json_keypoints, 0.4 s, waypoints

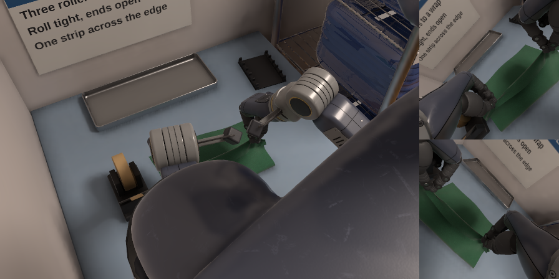R 426 -56 932, -1 -1 -100, 98 21 -1, 0, tips 14 41 125, 23 45 124, 5 49 126, -10 43 56, -22 42 51. L 428 117 931, -2 0 -100, -98 21 2, 0, tips 14 -41 125, 22 -45 124, 6 -49 126, -10 -43 56, -22 -42 51. Base. Camera -54 265 1643, 57 -25 -78, -44 -90 -3
{"right": {"points": [427.4, -55.3, 1052.4, 416.3, -58.3, 932.6, 435.9, -54.2, 932.3], "thumb": [13.9, 41.2, 125.3], "index": [22.5, 44.5, 123.5], "middle": [5.0, 49.4, 126.5], "ring": [-10.1, 42.6, 55.7], "little": [-22.0, 42.0, 51.1]}, "left": {"points": [431.1, 117.4, 1050.9, 418.7, 119.5, 931.2, 438.2, 115.3, 930.8], "thumb": [13.7, -40.5, 124.8], "index": [21.8, -45.3, 123.7], "middle": [5.5, -48.9, 126.1], "ring": [-10.4, -42.5, 56.1], "little": [-21.7, -41.6, 51.0]}, "base": [0.0, 0.0, 0.000]}

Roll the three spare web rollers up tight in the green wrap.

{"right": {"points": [456.0, -57.1, 1009.8, 448.0, -59.2, 889.6, 468.1, -54.9, 890.0], "thumb": [17.7, 66.3, 115.4], "index": [20.7, 39.5, 121.0], "middle": [4.7, 36.7, 119.4], "ring": [-10.6, 41.9, 56.1], "little": [-21.6, 42.0, 51.2]}, "left": {"points": [458.7, 118.6, 1008.2, 449.7, 120.0, 888.1, 469.3, 115.7, 888.3], "thumb": [17.7, -64.0, 114.7], "index": [19.8, -37.1, 119.7], "middle": [4.9, -36.4, 119.3], "ring": [-10.6, -42.9, 55.8], "little": [-21.1, -40.9, 51.3]}, "base": [-0.1, -0.1, 0.000]}
